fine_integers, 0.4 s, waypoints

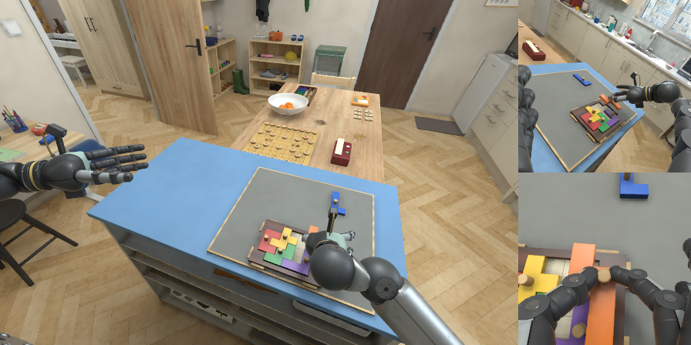R 525 -53 950, 73 -1 -68, 3 -100 5, 7, tips 0 -14 144, 23 78 145, 0 11 146, -23 78 145. L 422 383 1195, 53 -85 -7, -79 -51 35, 126, tips 0 76 145, 23 -74 147, 0 -74 147, -23 -74 147. Camera 135 24 1493, 73 20 -65, 26 -96 0
52455,-5283,94963,28499,695,12414,718,0,-1383,14412,2303,7777,14524,0,1105,14591,-2303,7778,14523,42171,38261,119503,17239,-5933,13171,12610,0,7576,14485,2303,-7410,14652,0,-7410,14652,-2303,-7410,14652

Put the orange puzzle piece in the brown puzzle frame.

52259,-5396,94188,28483,668,12385,0,0,575,13442,2303,7772,14528,0,-1892,12902,-2303,7773,14528,42193,38329,119451,17245,-5940,13177,12610,0,7575,14485,2303,-7410,14652,0,-7410,14652,-2303,-7410,14652
